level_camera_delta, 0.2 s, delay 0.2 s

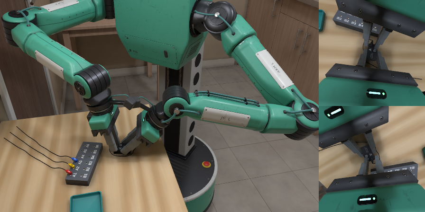R -128 547 630, 20 98 -3, -13 -1 -99, 20. L -96 559 637, -68 73 -3, -4 0 100, 29. Camera 578, 0 55 84, 100 -1 0

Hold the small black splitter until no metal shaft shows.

R498473503500500500540 L500500500500500500471
